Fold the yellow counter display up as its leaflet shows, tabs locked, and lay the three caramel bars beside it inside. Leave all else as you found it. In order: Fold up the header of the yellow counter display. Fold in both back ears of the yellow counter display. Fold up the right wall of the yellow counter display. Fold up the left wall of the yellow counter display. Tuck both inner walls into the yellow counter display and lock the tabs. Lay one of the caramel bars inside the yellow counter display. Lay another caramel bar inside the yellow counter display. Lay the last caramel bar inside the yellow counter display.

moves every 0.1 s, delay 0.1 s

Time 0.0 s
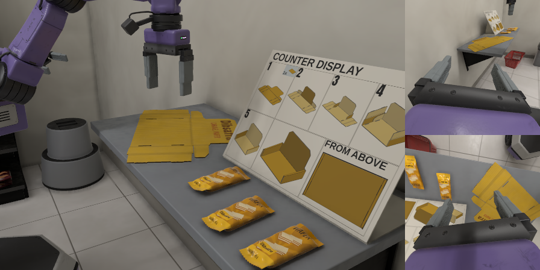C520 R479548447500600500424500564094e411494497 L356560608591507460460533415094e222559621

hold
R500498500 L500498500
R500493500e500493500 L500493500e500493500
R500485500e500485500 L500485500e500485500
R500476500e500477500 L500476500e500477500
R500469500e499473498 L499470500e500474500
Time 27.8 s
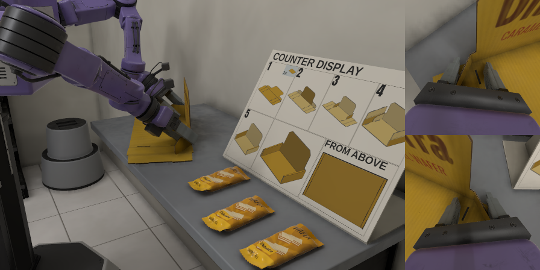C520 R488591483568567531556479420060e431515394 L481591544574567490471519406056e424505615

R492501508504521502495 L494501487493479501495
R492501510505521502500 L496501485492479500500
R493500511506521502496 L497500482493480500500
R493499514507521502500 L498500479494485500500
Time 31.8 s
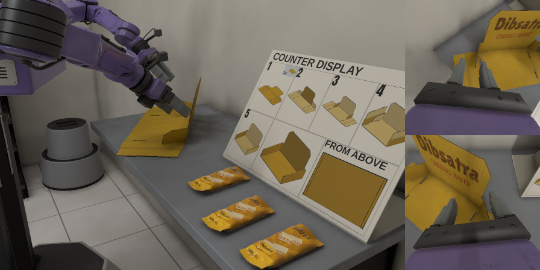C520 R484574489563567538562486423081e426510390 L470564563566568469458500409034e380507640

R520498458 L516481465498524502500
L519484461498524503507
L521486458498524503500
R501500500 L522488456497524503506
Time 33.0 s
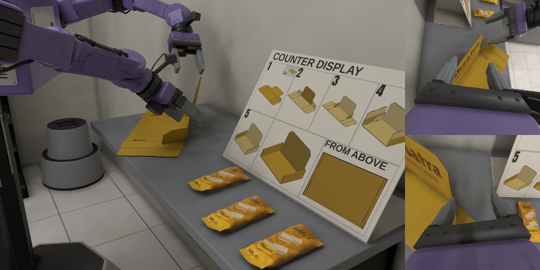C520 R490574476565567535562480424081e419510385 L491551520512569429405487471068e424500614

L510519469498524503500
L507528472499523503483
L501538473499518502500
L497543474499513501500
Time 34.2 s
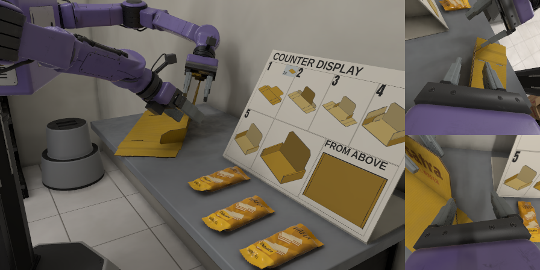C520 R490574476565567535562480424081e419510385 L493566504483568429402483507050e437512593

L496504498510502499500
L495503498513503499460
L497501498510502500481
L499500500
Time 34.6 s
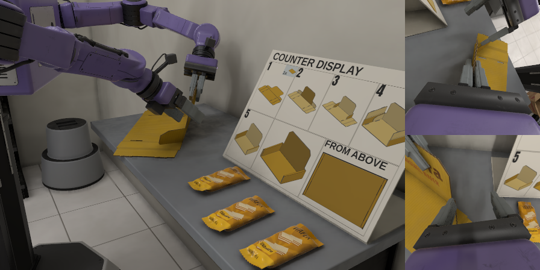C520 R490574476565567535562480424081e419510385 L492567503482574436402483508007e438509590

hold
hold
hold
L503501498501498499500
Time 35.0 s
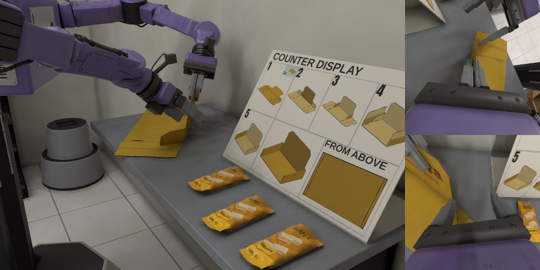C520 R490574476565567535562480424081e419510385 L492567503481576438402482508007e438508589

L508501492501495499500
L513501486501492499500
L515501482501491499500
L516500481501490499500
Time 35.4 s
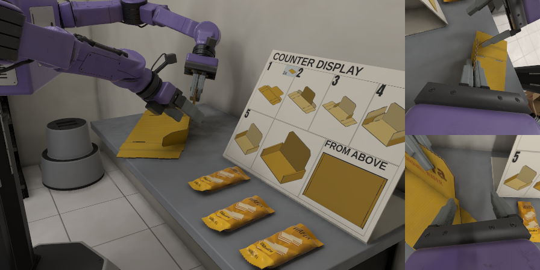C520 R490574476565567535562480424081e419510385 L494567500484576437402482503008e439509586

L515499481500490499500
L513498486500492499500
L508500491500495500500
L504500497
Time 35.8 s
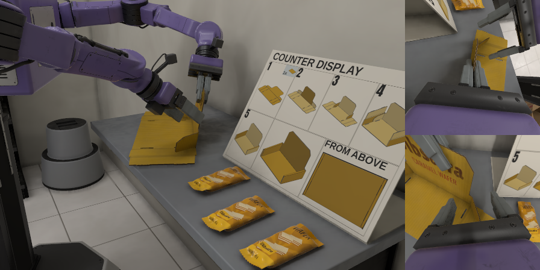C520 R490574476565567535562480424081e419510385 L498567495491576436402482494007e440509583

L501501499500499500500
L500500501
hold
hold
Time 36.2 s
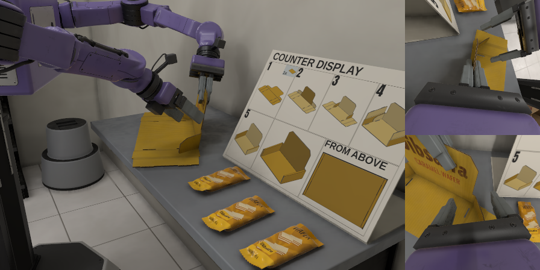C520 R490574476565567535562480424081e419510385 L499567494492576436402482492006e440509582

L500500500
hold
R503510498
R508527496500501499500
R510541495e511517506
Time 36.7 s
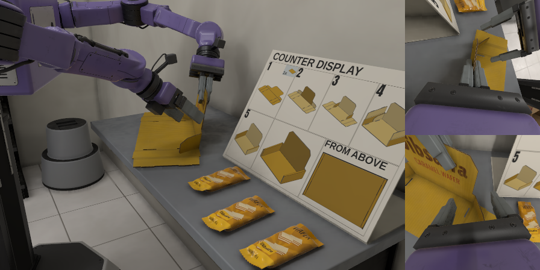C520 R490575476565567535562480424081e420511386 L499567494492576436402482492006e440509582

R507546497e511520508 Le500501500
R502536500500501500503e509517507 Le500498499
R497522503500503500500
R494509504500506500484
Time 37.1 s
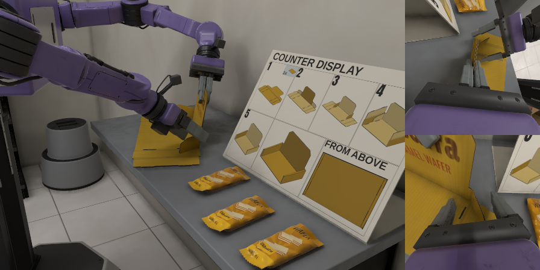C520 R493589475566567535561479423084e424516388 L499567494492576436402482492006e440509582

R493504505501510501500
R493502505501513501476
R494502505502516501500
R494501506503518501494
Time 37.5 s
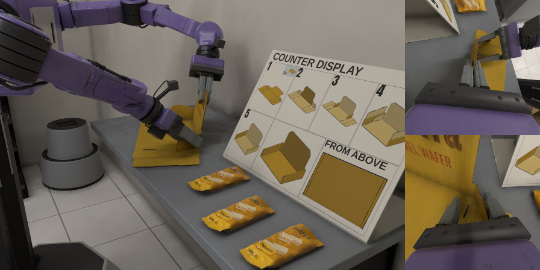C520 R491590476569567529553480418060e426518390 L499567494492576436402482492006e440509582

R493502507504520502500
R493501508505521502496
R493501510506521502500
R494501513506520502496
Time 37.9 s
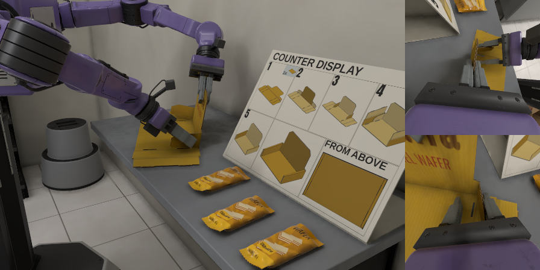C520 R488591479573567514531486406050e433520397 L499567494492576436402482492006e440509582

R494500515506518502500
R494500517506515501500
R494500518504511501500
R496500517503506500500
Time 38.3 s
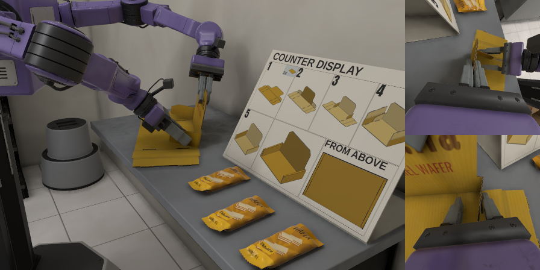C520 R487591483573568505513492401046e438521403 L499567494492576436402482492006e440509582

R498500514
R499500507
R500499496500500500500
R501499484500500500510
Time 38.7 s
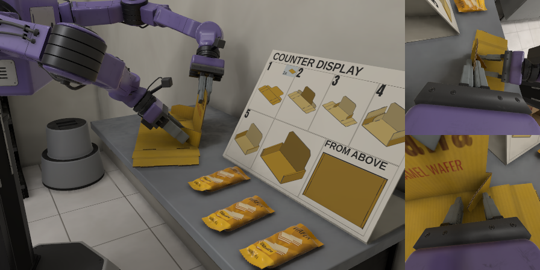C520 R486591488573568502508495400046e442522409 L499567494492576436402482492006e440509582

R502499475
R503499470500500500540
R503499470500500500538
R502499476
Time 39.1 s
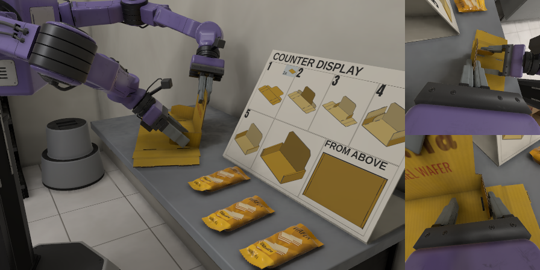C520 R486591481573568502508495400085e438521403 L499567494492576436402482492006e440509582

R501499486
hold
R500500499
hold
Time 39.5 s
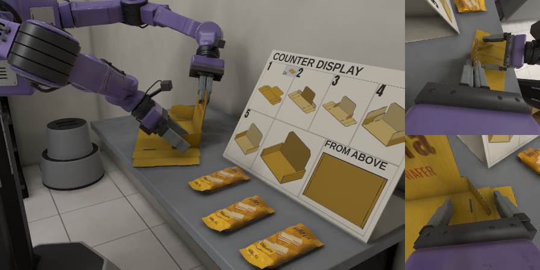C520 R487591475573568502508495400094e434520397 L499567494492576436402482492006e440509582

hold
R500483495499500500500 L500500500500500500533
R501467490e487488485 L500497500
R502456480501500500500 L501482501500499499500
R502461472505500501484 L501465501500496498500
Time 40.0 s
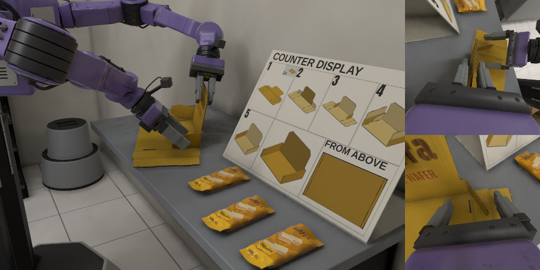C520 R487586474573568502508494400094e432518396 L499567494492576436402482492038e440509582

R500475461506500501500 L499457503499491496500
R498489454505500500460 L493463504498486494500
R495503451502500500460 L485475506497482493500
R493513452500500500460 L477485506496480492500
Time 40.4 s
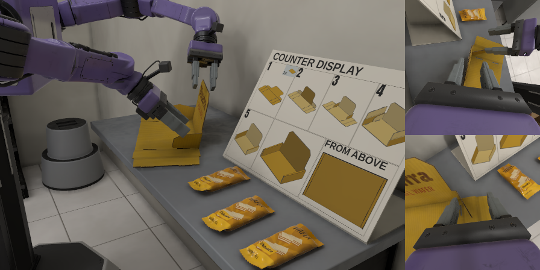C520 R487576462573568506508500400049e418516384 L499556495500576435402486483039e438501587

R489523458500500500462 L469496505497480493500e477464530
R488529464 L464505504497480494484e476456517
R490524476500500500500 L465515502498479495500
L470520502498480496500
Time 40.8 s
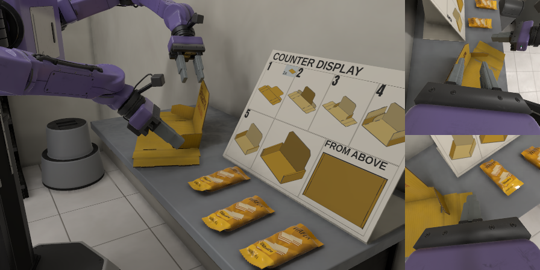C520 R483584446573568506508500400000e399518376 L489553497525572435409494459023e429485598

R498504496 L481516502499486498500
L491509503e492478484
R500500500 Le502508508
L500501501e508525522
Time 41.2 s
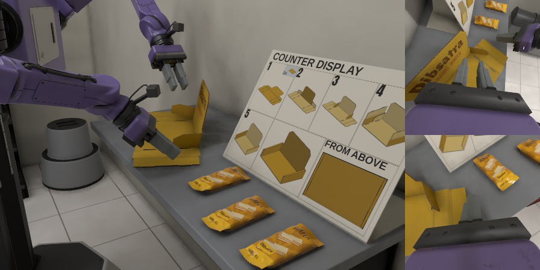C520 R482586444573568506508500400000e398518376 L482558497536571439416496446023e425474591

Le509531525
L500501500500499500476e509534525
L497510501500494500500e508529516
L494523501500487499500e510526507
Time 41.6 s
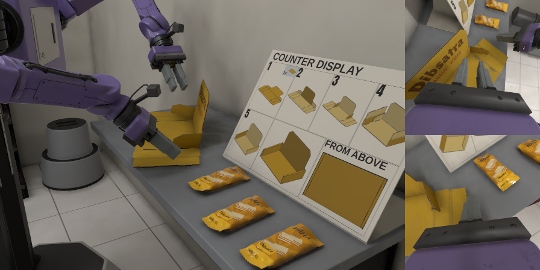C520 R483586444573568506508500400000e399518376 L482558498536571439416496445013e427481597

L491534502500482498500
L490538501500479497500
L491539501500478497500
L490539501500478497500
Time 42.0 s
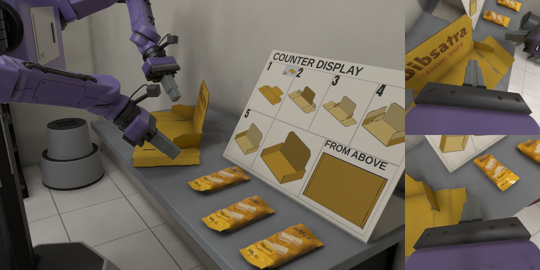C520 R482586444573568506508500400000e399518376 L480568498547571447427497432000e431491599

L490540502500478496500
L489540502500479497500
L492531501500483497500
L495518501
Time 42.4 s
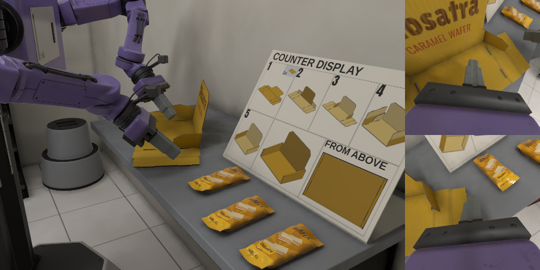C520 R483586444573568506508500400000e399518376 L476581499561569461446499416000e436503594

hold
hold
hold
hold
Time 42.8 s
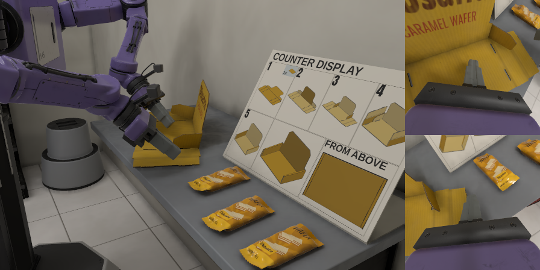C520 R483586444573568506508500400000e399518376 L475586499565568466454500411000e438506590

hold
R500513502 L500511501
R500523505 L499521502
R500527506 L499528503
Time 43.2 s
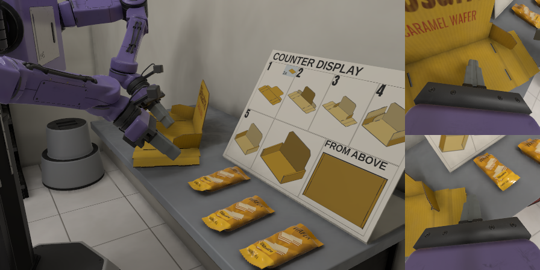C520 R482589445573568506508500400000e401518377 L475589499565568466454500411000e438508590

R500520506 L500525502
R499510507 L500516501
R498504508
R499502508 L499511501501499502500
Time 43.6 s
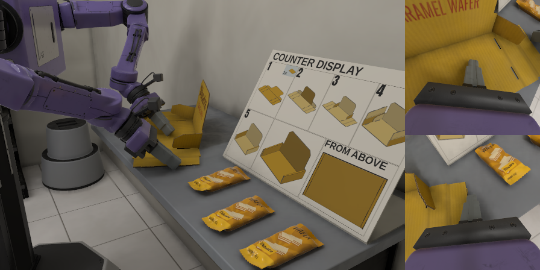C520 R482593447573568506508500400000e404519378 L475592499566567466454500411000e439512590

R501501507501499501500
R502499505505499501500
R501496505511499502500
R501493505516499502500
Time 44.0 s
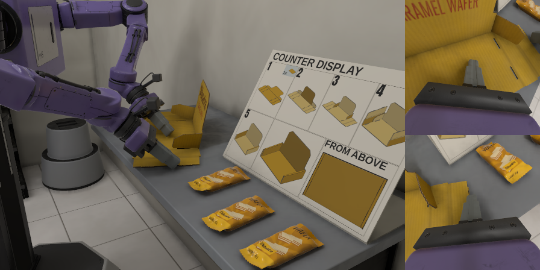C520 R482593447573568507508502400000e405519378 L475592499566567466454500411000e439512589

R501491505519499502500 L500511503
R501490506521499502500
R501491506521499502500
R501491509520499502500
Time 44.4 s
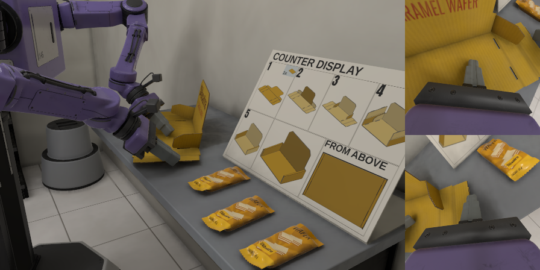C520 R482590448571566523508526404000e396519375 L475592499567566466454500411000e439512590

R501491512518499501500 L501511502
R500492516515499501500
R500494517511500501500
R500496515507499501500
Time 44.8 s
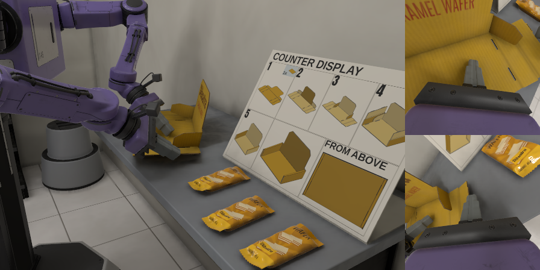C520 R482588451571562534507542410000e393518375 L475592499567566466454500411000e439512589

hold
hold
hold
hold
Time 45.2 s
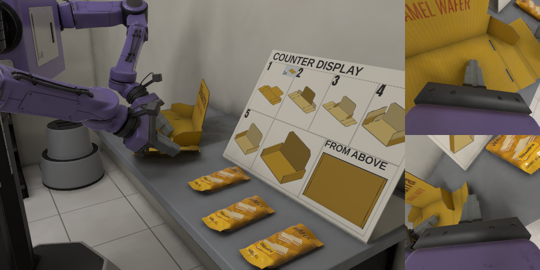C520 R482587453571561536507545411000e394518375 L475592499566567466454500411000e439512589

R500497508503499501500 L501513502
R500493511505499501500 L501514502
R500491515506499501500
R500493518507499501500 L500514503
R500497521
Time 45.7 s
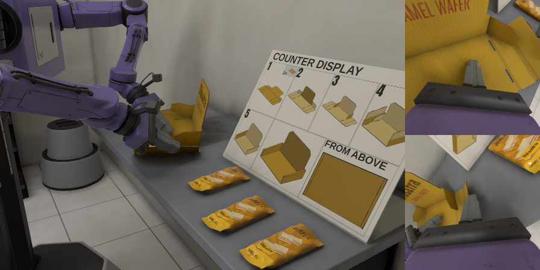C520 R481585455570560539507548413000e394518375 L475592499567566466454500411000e439512589

R500502523505500501515
R500507523505500501500
R500510524506499501535
R500508523504499501500
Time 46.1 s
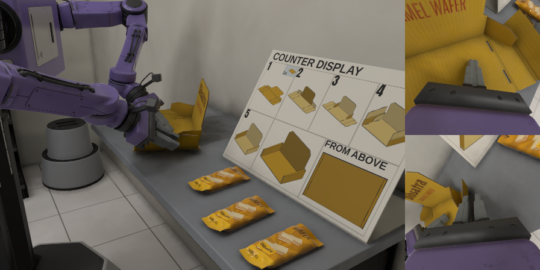C520 R481585460571558541507553415014e398519376 L475592499567566466454500411000e439512589

R500502522501499501540
R500499523497499500540
R500499525493499500524
R500501520
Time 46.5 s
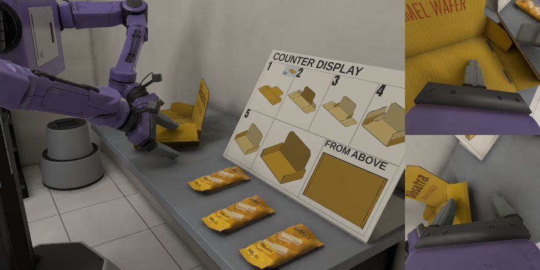C520 R480585468570557543507554416081e406520379 L475592499567566466454500411000e439512589

hold
hold
R502501500499500500500
hold
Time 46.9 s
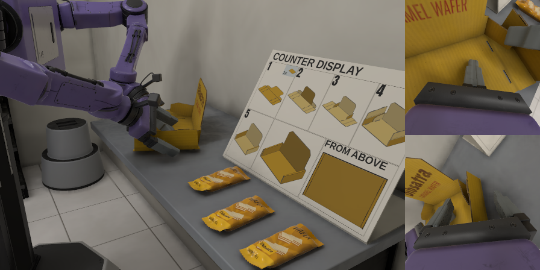C520 R480586472570559541508550414094e410520380 L475592499567566466454500411000e439512589

hold
hold
hold
R501503508497500500500e509505505
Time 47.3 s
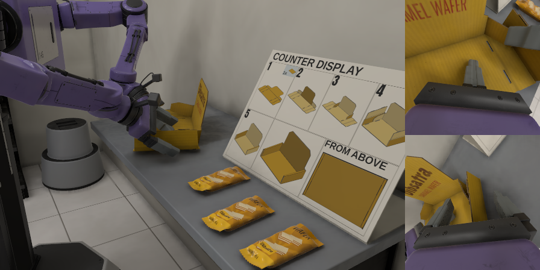C520 R480586472570559540508550414094e410520380 L475592499567566466454500411000e439512589

R501505515495500500500
R501505519495500500500
R501503516
R502498510
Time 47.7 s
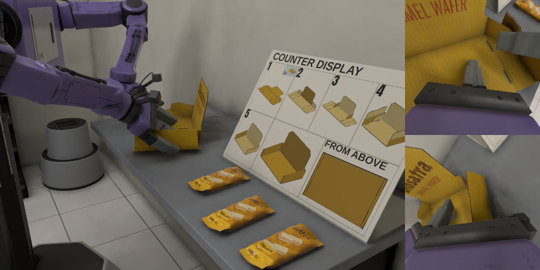C520 R479586477570561538508546411094e416521383 L475592499567566466454500411000e439512589

R502493507
R502487507
R501483509
R501481512501500500500
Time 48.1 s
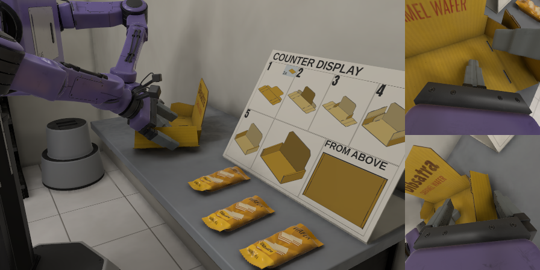C520 R479583480570561537508545411094e418520384 L475592499567566466454500411000e439512589

R501482515502500500500
R501485516
R501489516501500499491
R501493515
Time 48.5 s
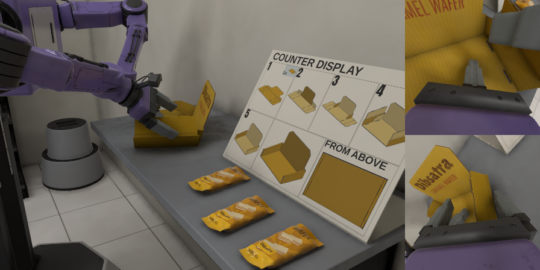C520 R479578484570561538507547412094e420519385 L475592499567566466454500411000e439512589

R501495511
R503492491500500500500
R505485472498500500500 L500512502
R505476468495500500500 L500502503
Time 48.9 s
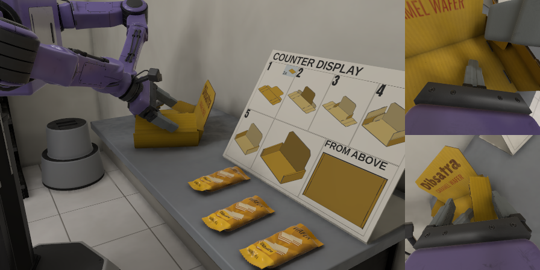C520 R479575485570560538508547412085e422518387 L475592499567566466454500411000e439512589

R504468481491499499496 L499490507502499503500
R500474504486496498500 L497481522501496502500
R497487520482494497475 L494475540500492501500
R493500530479492497500 L489476556500488500500
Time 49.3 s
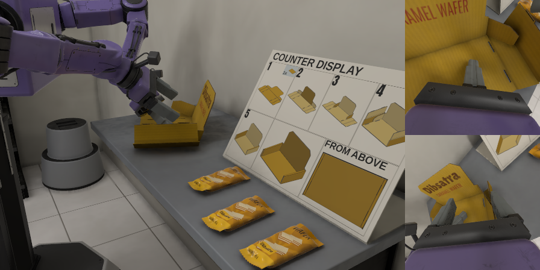C520 R479566481570564532512534407056e419512384 L474588505566568469458500409000e437507595

R493506532479492496475 L488478563500487500500
R494509533480491496500 L489480565500486500500e471479543
R494513534482490496477 L490482566500486500500
R494517538485487497500e536496544 L492485566501485500500
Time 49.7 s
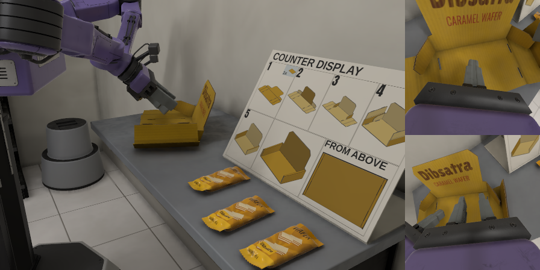C520 R477568490570567524521513403017e431508394 L471581524570568478470500405000e430502606

R493522541489484498495 L494489567501485500500
R493528544494481499500 L499493568501484500500
R493532546498478499500 L502497569500483500500
R493535547500477500500 L505501569500483500500
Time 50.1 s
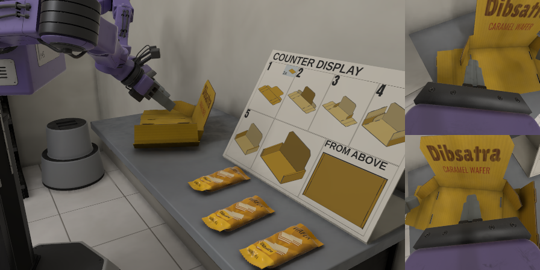C520 R475577506566568531542500409000e443510411 L470578549573568492489500401000e413499624

R493534545500478500500 L506506567500483500500
R494524533500484500500 L505518560501486501500
L504527549501489501500
L502525531
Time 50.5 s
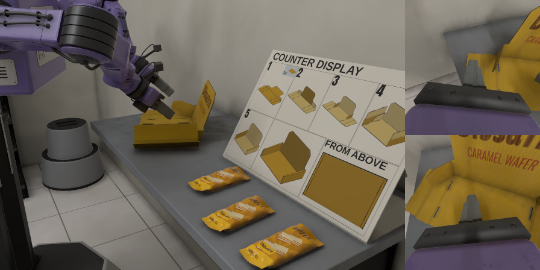C520 R473585519559568543559499420000e447515418 L472582570573568504506500400000e401503633

R500501499
L500504504
hold
hold
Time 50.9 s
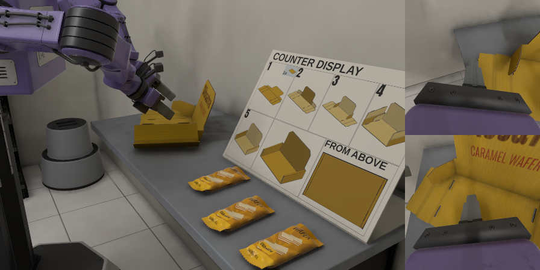C520 R473586518559568544560500420000e447515417 L472586574573568506508500400000e399505634

R499511500 L498513499
R499522499500499500500 L497523497
R499530499 L497527495
R500528499 L500519495
R500519500 L500510493
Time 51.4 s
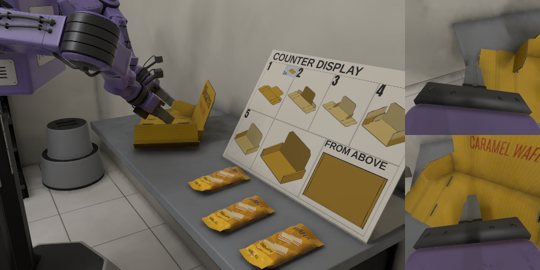C520 R473592518558568544561500420000e447520418 L471592573573569506508501400000e404507632

L501504492
R499513498 L501502492499500500500
L502502493
L503499495494500500500
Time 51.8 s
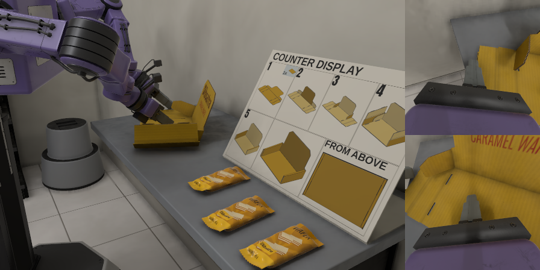C520 R473593519560566545561499421000e447521418 L471593571573568507509501400000e407507631

L503497497490500499500
L503494497484500499500
L503491497481501498500
L503490496479501498500
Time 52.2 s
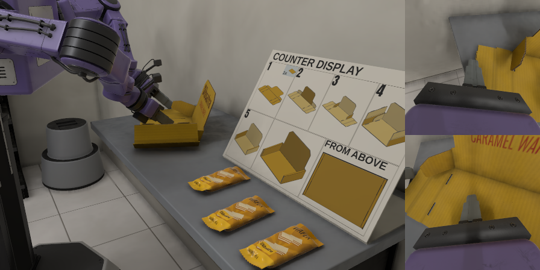C520 R473593519560566545561499421000e447521418 L471592570574568499509489401000e399510635

L503490495479501498500
L503490494480500498500
L503491492482500498500
L503493492487500498500
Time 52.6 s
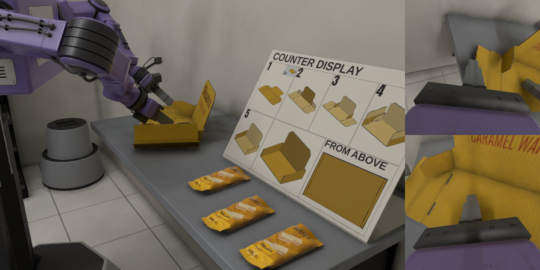C520 R473593519560566545561499421000e447521418 L471589570575564484509466406000e388513639

hold
hold
L503500495
hold
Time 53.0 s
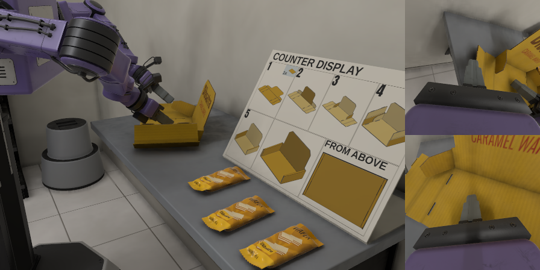C520 R473593519560566545561499421000e447521418 L471588569576562479509458409000e386514640

L503500495
L503496493496501500500
L504491491493501500500
L504488487491501499500
L504489484491501499500
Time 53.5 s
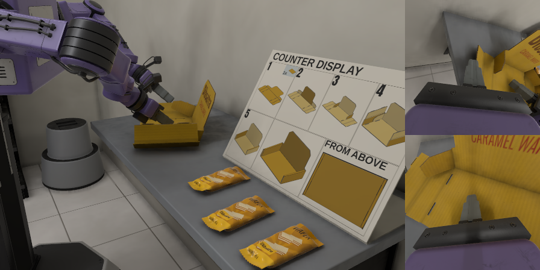C520 R473593519560566545561499421000e447521418 L471587569576561477509456411000e385514640

L505494481493501499500
L505500479494501500515
L504507478495501500500
L504511477495500500540
